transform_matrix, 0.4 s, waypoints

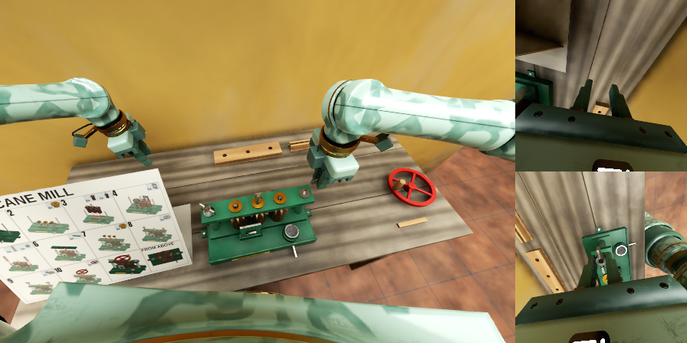R 389 -128 214, -1 -1 -100, -96 -26 1, 17. L 481 359 152, 5 -13 -99, 93 36 0, 32. Base. Camera 125 5 621, 57 4 -82, 6 -100 0
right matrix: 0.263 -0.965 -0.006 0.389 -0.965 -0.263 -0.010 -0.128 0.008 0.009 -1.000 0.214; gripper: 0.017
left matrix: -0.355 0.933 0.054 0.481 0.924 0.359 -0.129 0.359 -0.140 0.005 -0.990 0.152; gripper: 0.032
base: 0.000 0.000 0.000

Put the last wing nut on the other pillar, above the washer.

right matrix: 0.263 -0.965 -0.008 0.385 -0.965 -0.263 -0.006 -0.104 0.004 0.009 -1.000 0.201; gripper: 0.000
left matrix: -0.354 0.934 0.054 0.481 0.925 0.358 -0.128 0.359 -0.139 0.005 -0.990 0.152
